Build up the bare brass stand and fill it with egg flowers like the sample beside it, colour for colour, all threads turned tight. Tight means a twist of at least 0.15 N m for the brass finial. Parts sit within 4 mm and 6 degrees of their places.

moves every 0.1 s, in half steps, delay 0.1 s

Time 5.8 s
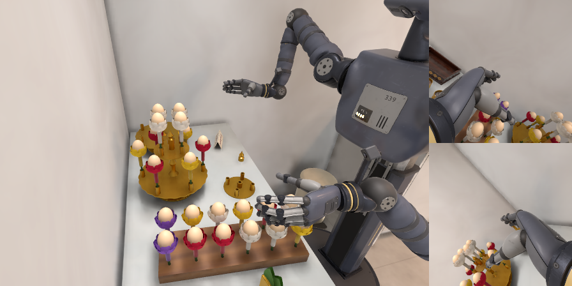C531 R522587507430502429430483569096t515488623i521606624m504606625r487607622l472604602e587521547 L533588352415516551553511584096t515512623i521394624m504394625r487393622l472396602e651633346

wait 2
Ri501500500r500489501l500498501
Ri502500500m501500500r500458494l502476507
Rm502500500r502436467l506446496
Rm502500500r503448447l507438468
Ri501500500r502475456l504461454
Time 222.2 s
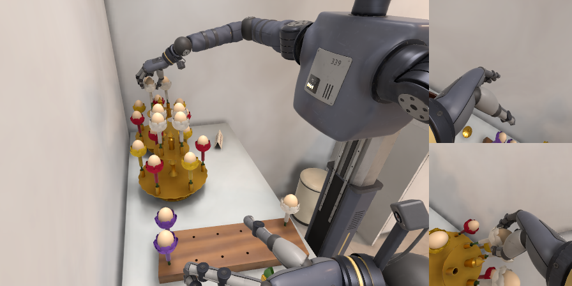C531 R429586505471593521408479466045t516517624i523576625m506578625r490541559l478541554e536530539 L505568302425516564566511574096t515512623i521394624m504394625r487393622l472396602e636560288

R504520500
R504514500
R504508500
hold
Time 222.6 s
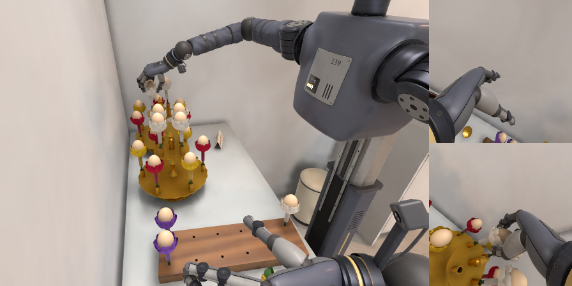C531 R430590505471593521408479466044t516517624i523576625m506578625r490541559l478541554e536531539 L505568302425516564566511574096t515512623i521394624m504394625r487393622l472396602e636560288

hold
hold
hold
hold
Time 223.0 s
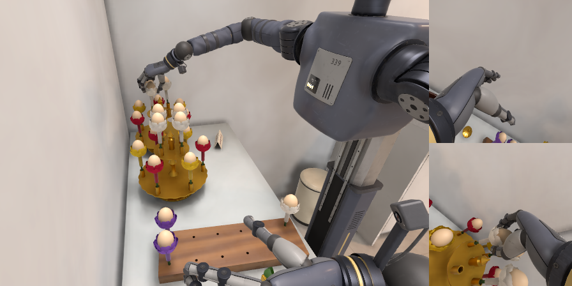C531 R430590505471593521408479466044t516518624i523576625m506578625r490541559l478541554e536531539 L505568302425516564566511574096t515512623i521394624m504394625r487393622l472396602e636560288

Rt499504500i500499500m500498500
Rt500501500i500499500m500499500
Rt500499500i500501500m500501500
Rt500498500i500503500m500502500
Rt500497500i500504500m500504500
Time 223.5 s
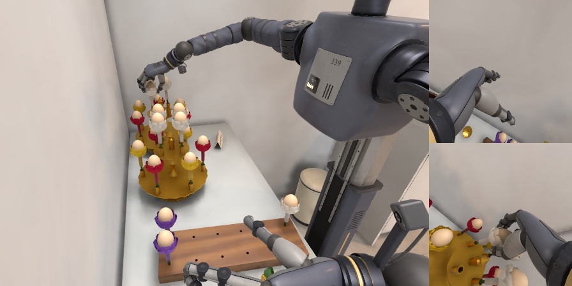C531 R430590505471593521408479466046t516517625i523576625m506578625r490541559l478541554e536531539 L505568302425516564566511574096t515512623i521394624m504394625r487393622l472396602e636560288

Rt500495500i500505500m500505500
Rt500487500i500513501m500512500r500500502l500500502
Rt500486500i500513501m500512500
Ri500510500
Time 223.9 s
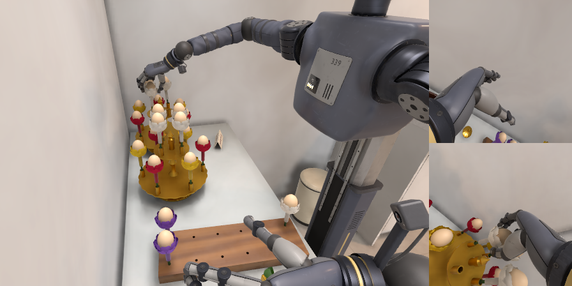C531 R430590505471593521408479466054t515513625i523581625m506583625r490541559l478541554e536531539 L505568302425516564566511574096t515512623i521394624m504394625r487393622l472396602e636560288

Rr500500502l500500502
R500496500r500500502
R500478500r500500502
R502458499500498500500r500500502l500500501
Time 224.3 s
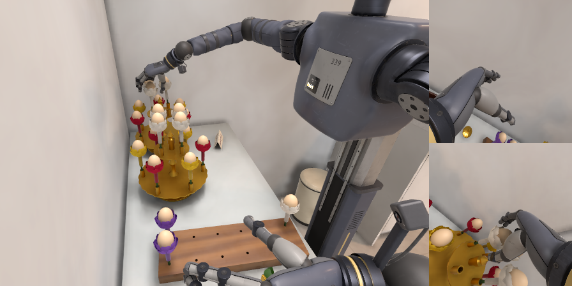C531 R430590505471593521408479466078t515500625i523593625m506593625r490541563l478541557e536531539 L505568302425516564566511574096t515512623i521394624m504394625r487393622l472396602e636560288

R507450496499492498500r500500502l500500501
R515452494502482499500
R534468487502472499500r500499501
R555484479502466499500r500499501l501499501
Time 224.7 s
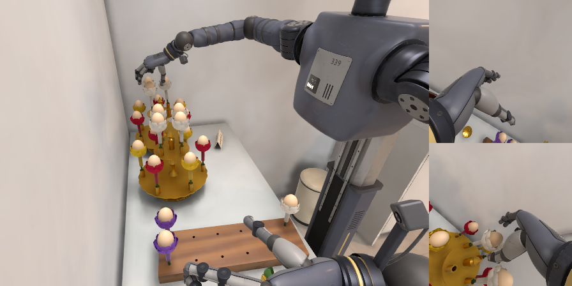C531 R432580504470593519411480459078t515500625i523593625m506593625r490541565l478541558e539529540 L505568302425516564566511574096t515512623i521394624m504394625r487393622l472396602e636560288

R569498471502464499500
R575506465503464498500l501499502e550494514
R580514462503464498500l500499501e550496510
R579516460503462498500l500499501e549494508
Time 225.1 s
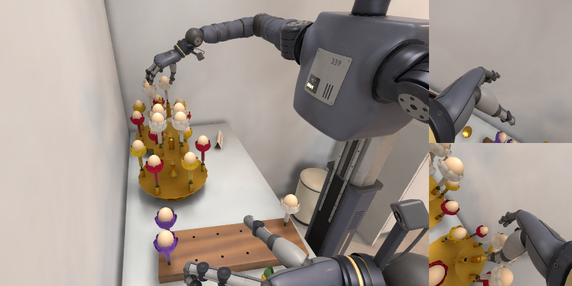C531 R445579498466593513424482438078t515500625i523593625m506593625r490540566l479540559e549527543 L505568302425516564566511574096t515512623i521394624m504394625r487393622l472396602e636560288

R578520459503462498500e540494504
R577520457503462498500
R572522457502462499500
R570522457502462499500
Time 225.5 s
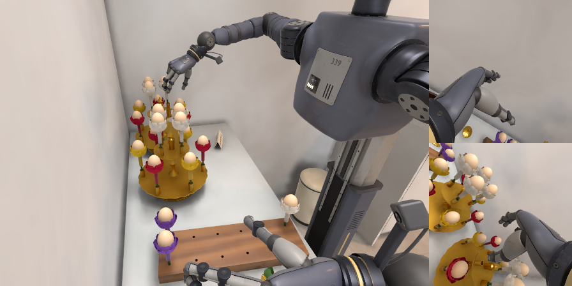C531 R462582489464593506444484419078t515500625i523593625m506593625r490540566l478539560e559526544 L505568302425516564566511574096t515512623i521394624m504394625r487393622l472396602e636560288

R566524454503462498500
R564524455504462500500
R559524454503464501500
R558526452503464501500
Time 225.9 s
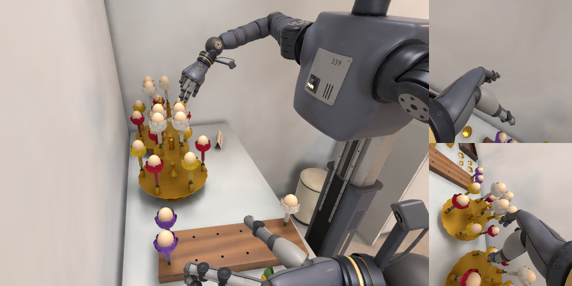C531 R474587480464593499466486407078t515500625i523593625m506593625r490540566l478539560e563525544 L505568302425516564566511574096t515512623i521394624m504394625r487393622l472396602e636560288

R557528450503462501500
R554528450503462501500
R550528447503462501500
R549530445503464501500
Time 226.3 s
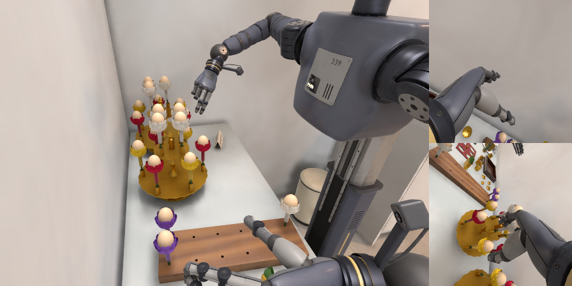C531 R487592469464593491493488401078t515500625i523593625m506593625r490540566l478539560e562526544 L505568302425516564566511574096t515512623i521394624m504394625r487393622l472396602e636560288

R549530441503464501500
R548532439503464501500
R544532437502462503500
R543532435502462503500
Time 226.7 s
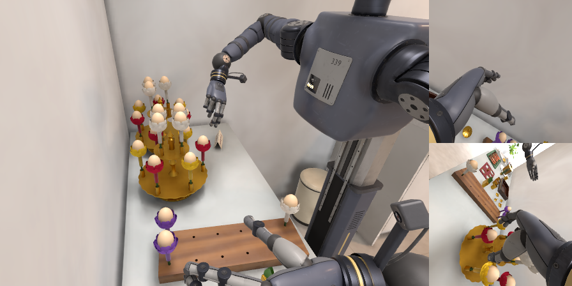C531 R499600455467593483524491403078t515500625i523593625m506593625r490540566l478539560e552528543 L505568302425516564566511574096t515512623i521394624m504394625r487393622l472396602e636560288

R546532433501464502500
R546534433501464502500
R549532429502464503500
R550530427502462503500e405528454
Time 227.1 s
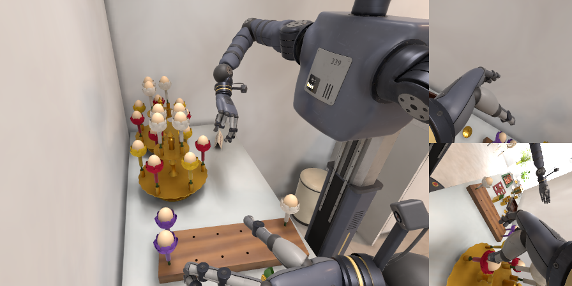C531 R508606442470592476547492412078t515500625i523593625m506593625r490540566l478539560e536532539 L505568302425516564566511574096t515512623i521394624m504394625r487393622l472396602e636560288

R553528425499462503500
R556526425499464503500
R565524425501464502500
R569518424500464504500
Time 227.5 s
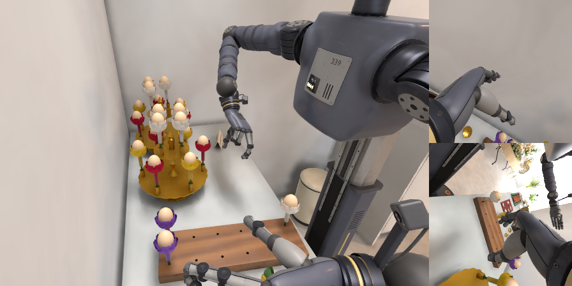C531 R520613424476592468572495431078t515500625i523593625m506593625r490540566l478539560e516540527 L505568302425516564566511574096t515512623i521394624m504394625r487393622l472396602e636560288

R574514424500464504500
R577510426499466503500
R580508427499466503500e441546388
R582506431499466503500
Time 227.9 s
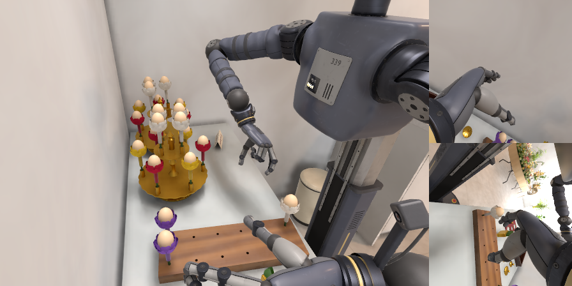C531 R536617407483592464588497452078t515500625i523593625m506593625r490540566l478539560e499551506 L505568302425516564566511574096t515512623i521394624m504394625r487393622l472396602e636560288

R582506435499466503500
R578506440499468503500
R565510452498470501500
R546514468498474501500
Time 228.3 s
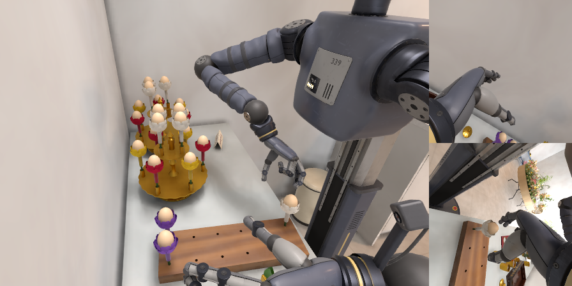C531 R554618392490591460597500475078t515500625i523593625m506593625r490540566l478539560e491560479 L505568302425516564566511574096t515512623i521394624m504394625r487393622l472396602e636560288

R527514482498480501500
R512512493498486501500
R503508498498492501500
hold
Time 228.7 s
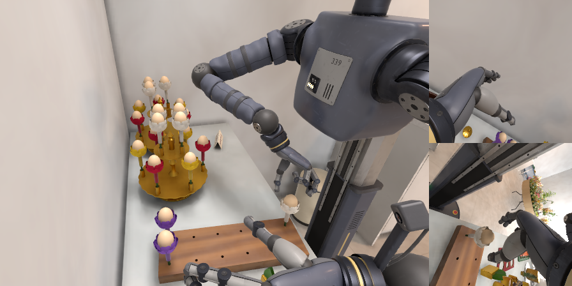C531 R561621387495591458599500490078t515500625i523593625m506593625r490540566l478539560e490562467 L505568302425516564566510574096t515512623i521394624m504394625r487393622l472396602e636560288

hold
R498502501i500498500m500499500
R497522502t500504500i500494500m500495500
R497542502
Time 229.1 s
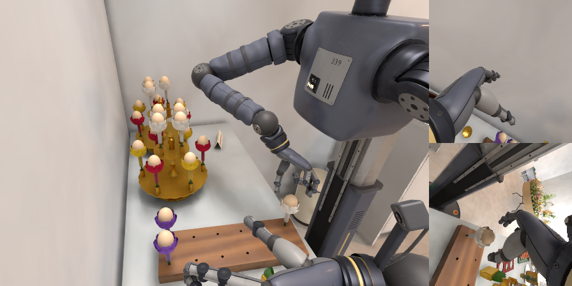C531 R561622387496591458600501492078t515500625i523593625m506593625r490540566l478539560e490562467 L505568302425516564566511574096t515512623i521394624m504394625r487393622l472396602e636560288

R499548503t500504500i500494500m500495500
R501546502t500504500i500494500m500495500
R500538500t500504500i500494500m500495500
R500526500t499504500i500495500m500495500
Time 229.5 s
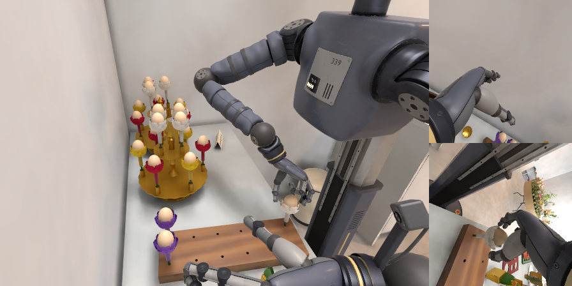C531 R561633388496591458600500492065t516505625i523584625m506586625r490540566l478539560e492567468 L505568302425516564566511574096t515512623i521394624m504394625r487393622l472396602e636560288

R500516500t499504500i500501500m500495500
R500508500t500504500m500495500
Rt500504500m500495500
Rt500504500m501499500
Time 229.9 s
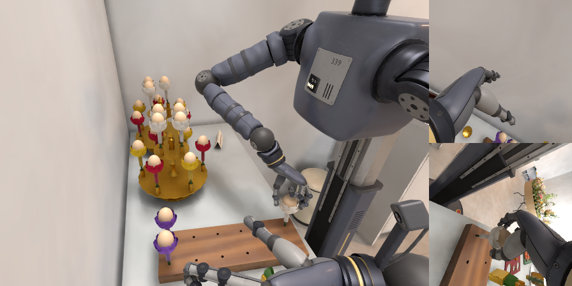C531 R560636387496591458600501492058t515509625i523583625m506581625r490540566l478539560e493568468 L505568302425516564566511574096t515512623i521394624m504394625r487393622l472396602e636560288

Rt500504500m501501500
Rt500500499i500499500m500499500
Rt500503499i500497500m500496499r500500499l501500499
Rt500504500r500500497l501500497
Rt500506500i500497500m500496500
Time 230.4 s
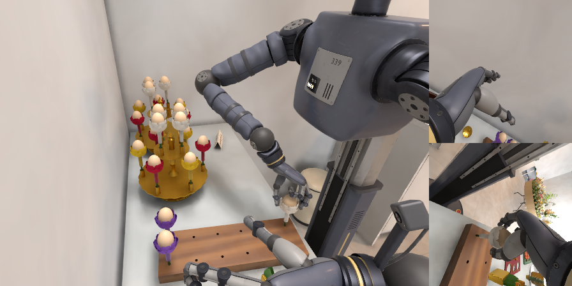C531 R560636387496591458600501492055t515512624i523583625m506580625r490540566l479539560e493568468 L505568302425516564566511574096t515512623i521394624m504394625r487393622l472396602e636560288

Rt500506500i500497500m500496500r500500497
Rm500495500r500500497l500500497
Ri500498500m500494499
R500496500t500505500r500501498l500501498
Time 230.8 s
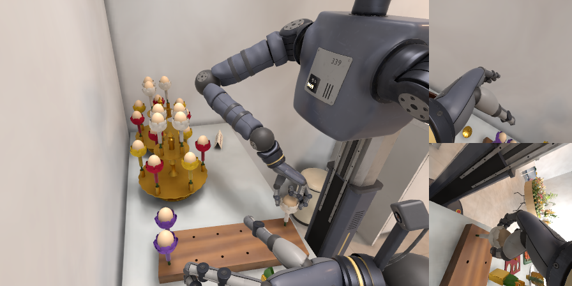C531 R560636387496591458600501492051t515514624i523579625m506580626r490540561l479539556e493568468 L505568302425516564566511574096t515512623i521394624m504394625r487393622l472396602e636560288

R500478500r500501498l500501499
R500458500
R498450504502504499500
R490452511502510499500
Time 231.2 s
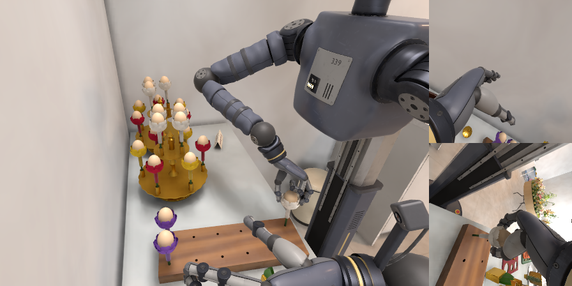C531 R560630387496591458600501492049t516514624i523579625m506579625r490541559l479540554e492566468 L505568302425516564566511574096t515512623i521394624m504394625r487393622l472396602e636560288

R470460527500518500500t499506499i500498500m500494499r499501499l500501499
R449470544500524500500
R433480560499526498500
R424486573500526500500
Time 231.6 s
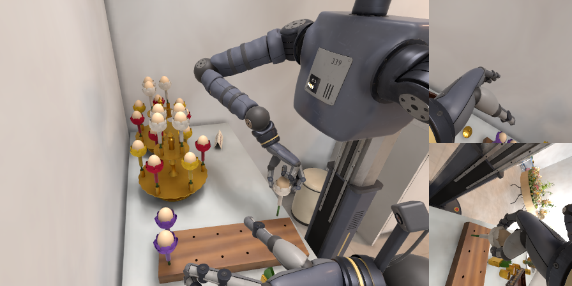C531 R552622394491591459597500478048t515515624i523577625m507578625r490542559l478541553e491561479 L505568302425516564566510574096t515512623i521394624m504394625r487393622l472396602e636560288

R422486576500526500500
R424486575500526500500
R426486576500528500500
R428484579501528502500
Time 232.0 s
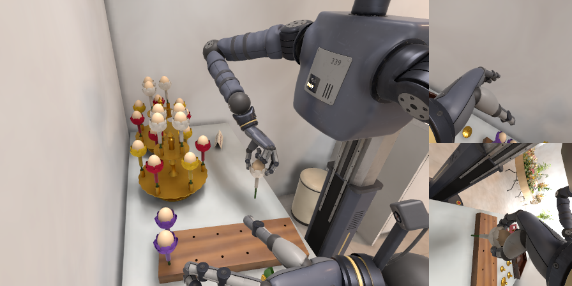C531 R535619411483591461591500459047t515516624i523577625m507578625r490542559l478541553e498549505 L505568302425516564566511574096t515512623i521394624m504394625r487393622l472396602e636560288

R431480580501530502500
R435476583500532500500
R438472583500534500500
R439470585502534499500
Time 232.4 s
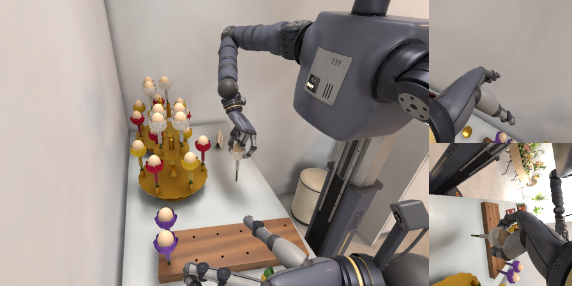C531 R522615427475591465581500441046t515516624i523577625m507577625r490542559l478541553e516539527 L505568302425516564566511574096t515512623i521394624m504394625r487393622l472396602e636560288

R441466586502534499500
R442464583501536502500
R441462581501538502500
R440460580500538500500e587486525
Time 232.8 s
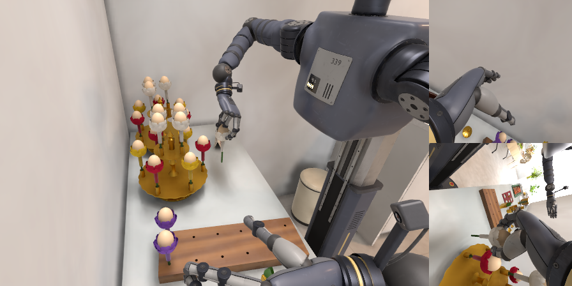C531 R508606448466591474560500420046t515516624i523577625m507577625r490542559l478541553e539531540 L505568302425516564566511574096t515512623i521394624m504394625r487393622l472396602e636560288

R439460578502538499500e576494518
R435460575502538499500e560498511
R434458574500538500500t500505500i500498500m500495499e546498507
R432458573501536502500e534498503
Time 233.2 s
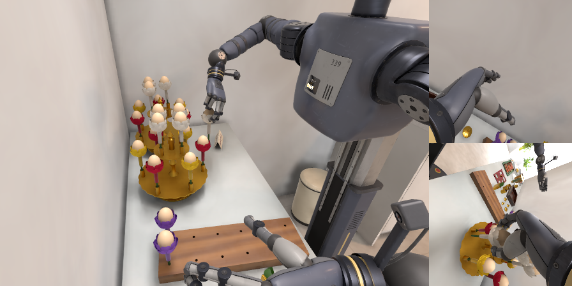C531 R494598465461591485535500406046t515516624i523577625m507577625r490542559l478541553e556529544 L505568302425516564566510574096t515512623i521394624m504394625r487393622l472396602e636561288

R428460571501536502500e522502501
R427460569500536500500
R426460567500536500500
R426460567502534499500
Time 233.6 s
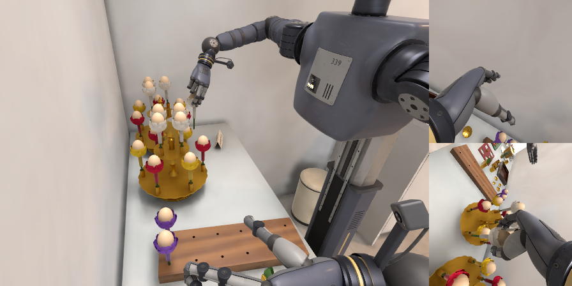C531 R480590479458591494512499401045t515516624i523576625m507576625r490542559l478541553e561529544 L505568302425516564566511574096t515512623i521394624m504394625r487393622l472396602e636560288

R424462568501532502500
R422464569501532502500
R422468569501532502500
R425472565500532500500
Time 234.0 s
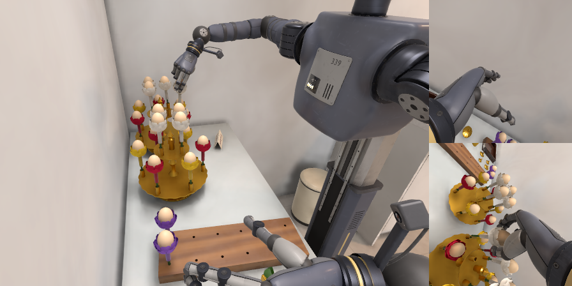C531 R462581496459591506484500401044t515517624i523576625m507576625r490542559l478541553e557529544 L505568302425516564566511574096t515512623i521394624m504394625r487393622l472396602e636560288

R434482558500530500500
R446494546503528501500
R466504529503522501500t500506499m500495499
R483510515501516502500
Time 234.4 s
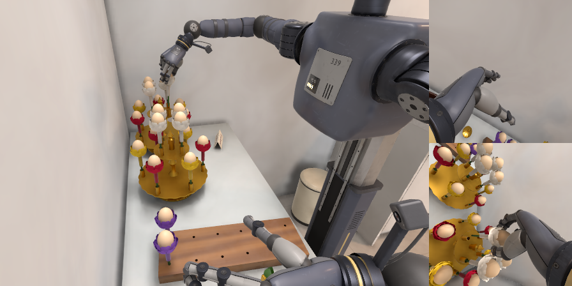C531 R449578508461591515463500407044t515517624i523576625m507576625r490542559l478541553e550529543 L505568302425516564566511574096t515512623i521394624m504394625r487393622l472396602e636560288

R495508503
R500504500
hold
hold
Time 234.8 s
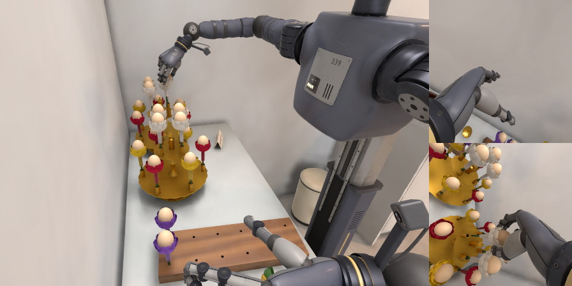C531 R447579509462591517459500409043t515517624i523576625m507576625r490542559l478541553e550528543 L505568302425516564566511574096t515512623i521394624m504394625r487393622l472396602e636560288

R504506500503500494500
R509514499504502486500
R502516499
R495516499501500497500
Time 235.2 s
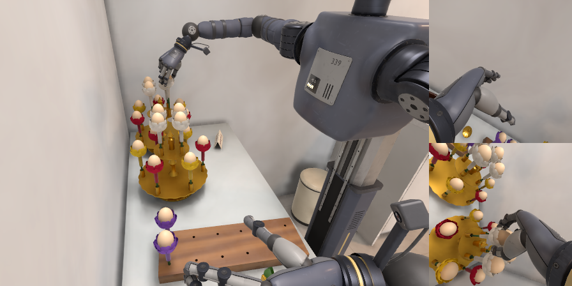C531 R449581510467592519458504409043t515518624i523576625m507576625r490542559l478541553e548528542 L505568302425516564566511574096t515512623i521394624m504394625r487393622l472396602e636560288

R492520498
R495522499
R497514499
hold
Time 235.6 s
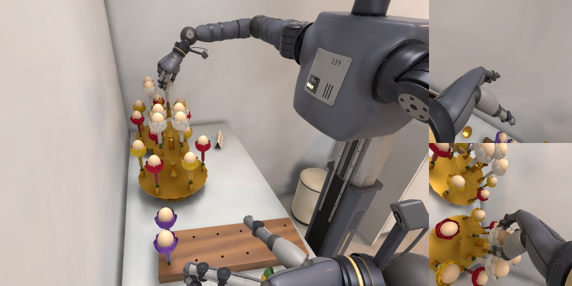C531 R447585509467593519458504409043t515518624i523576625m507576625r490542559l478541553e546529542 L505568302425516564566511574096t515512623i521394624m504394625r487393622l472396602e636560288

R500500500
hold
hold
R500502500
